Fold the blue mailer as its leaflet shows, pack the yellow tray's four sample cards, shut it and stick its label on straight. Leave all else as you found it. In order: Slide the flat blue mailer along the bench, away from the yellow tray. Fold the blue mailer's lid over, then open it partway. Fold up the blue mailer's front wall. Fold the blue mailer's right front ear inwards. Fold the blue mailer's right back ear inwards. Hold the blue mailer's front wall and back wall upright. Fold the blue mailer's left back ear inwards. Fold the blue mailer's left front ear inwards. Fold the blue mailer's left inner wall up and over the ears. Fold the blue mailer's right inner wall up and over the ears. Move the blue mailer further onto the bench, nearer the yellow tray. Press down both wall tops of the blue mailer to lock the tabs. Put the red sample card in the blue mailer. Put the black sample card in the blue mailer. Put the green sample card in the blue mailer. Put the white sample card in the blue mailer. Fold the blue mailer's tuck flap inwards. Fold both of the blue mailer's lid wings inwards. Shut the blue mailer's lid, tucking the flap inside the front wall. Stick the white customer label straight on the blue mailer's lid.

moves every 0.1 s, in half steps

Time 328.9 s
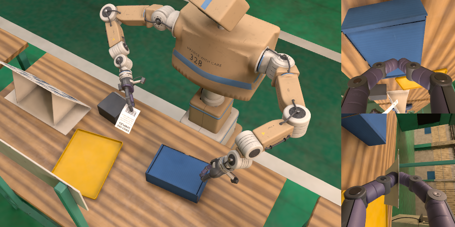C554 R454819489522523405484405473000t500494645i500504646e424792609 L529825417454587520449493414000t500507646i500493646e606759436

R553498424503494500500e503570415
R555498427503494500500e506558410
R561498425502496499500e512554405
R568500428502496499500
R572500429502496499500
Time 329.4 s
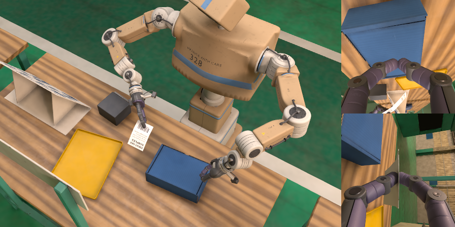C554 R470820468526524407485405471000t500494645i500504646e427808585 L529825417454587520449493414000t500507646i500493646e606759436

R574502433502496499500
R577502433502496499500
R582504437503496500500
R588504437
R592506442500498500500
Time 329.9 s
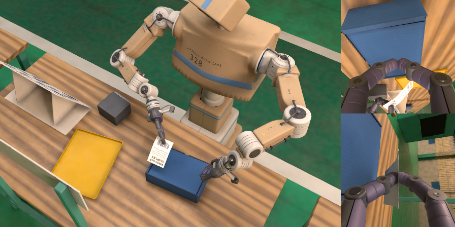C554 R492821450530526408485406469000t500494645i500504646e439818560 L529825417454587520449493414000t500507646i500493646e606759436

R591506448500496500500e559516426
R558502470e536504455
R520500493
hold
hold
